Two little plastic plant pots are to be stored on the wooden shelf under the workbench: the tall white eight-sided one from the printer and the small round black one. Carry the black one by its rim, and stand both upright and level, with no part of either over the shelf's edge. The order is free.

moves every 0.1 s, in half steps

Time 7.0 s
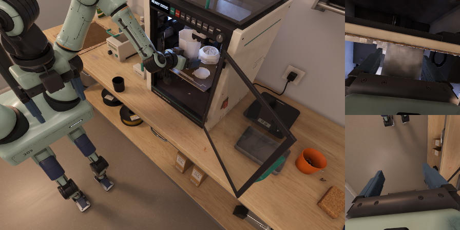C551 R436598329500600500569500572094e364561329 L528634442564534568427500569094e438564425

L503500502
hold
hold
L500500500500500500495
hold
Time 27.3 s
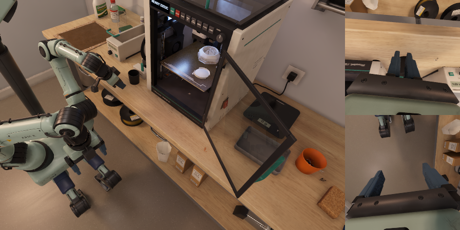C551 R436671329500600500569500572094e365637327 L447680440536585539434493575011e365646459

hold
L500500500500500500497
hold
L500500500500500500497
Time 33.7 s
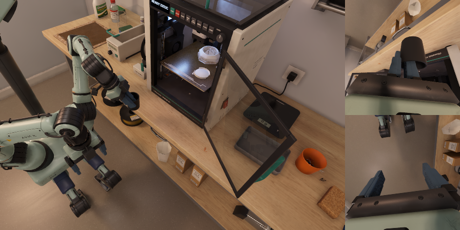C551 R436671329500600500569500572094e365637327 L468665391554584499514493599013e400636456

L522532355500550500500
L528546361500550500500
L534558367498548499500
L538570376498546499500
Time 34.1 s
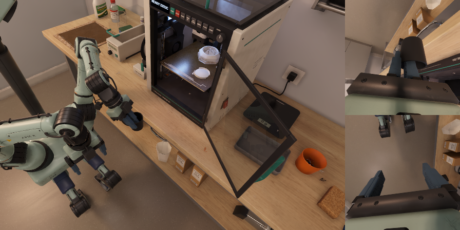C551 R436671329500600500569500572094e365637327 L472673368551585484541493591013e411634447

L544582386498542499500
L548594398500538500500
L551606409500534500500
L555614423498528499500
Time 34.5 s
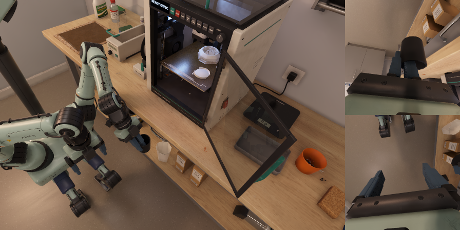C551 R436671329500600500569500572094e365637327 L480688351546585474559493580013e421633436

L557620434498526499500
L558622446498522499500
L558626453501520498500
L557630462501516498500
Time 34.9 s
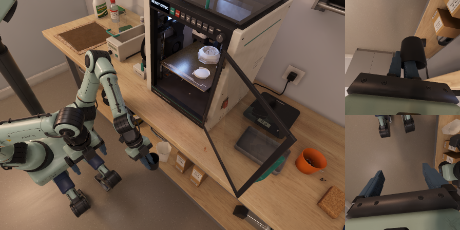C551 R436671329500600500569500572094e365637327 L489708342543585468569493572013e429634425

L558632469500514500500
L558634476498512499500
L558634481498510499500
L556636487
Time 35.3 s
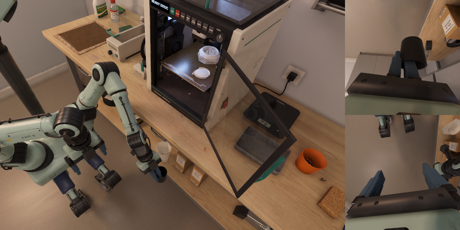C551 R436671329500600500569500572094e365637327 L498730337540584465574493567013e439638412

L556636491500506500500
L555638497
L553638501
L549642508
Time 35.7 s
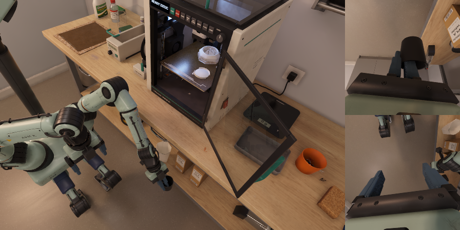C551 R436671329500600500569500572094e365637327 L506752335539585464575493566013e449648399

L544642512500498500500
L542638520501496498500
L539634528501492498500
L534632536500488496500
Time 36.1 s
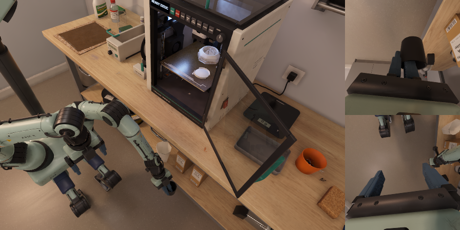C551 R436671329500600500569500572094e365637327 L512776338539585465574494567013e451661378

L525632547499482497500e499616400
L508630561499476497500
L492622577501470498500
L473606593501464498500
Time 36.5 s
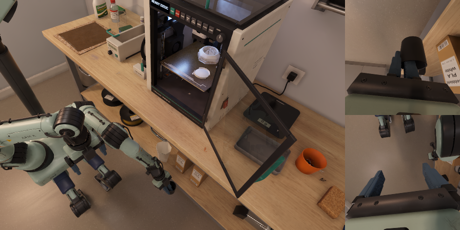C551 R436671329500600500569500572094e365637327 L513797348544585470564494576013e450680363

L456588606501460498500
L442568614501458498500e472566453
L432550620501456498500e472554460
L425534623501456498500e474540469
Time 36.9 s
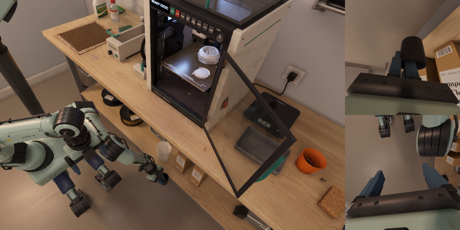C551 R436671329500600500569500572094e365637327 L503808366550584482544493589013e446692355

L420522625500456500500e481532477
L419512626500458500500
L422506628500460500500
L427500631500462500500
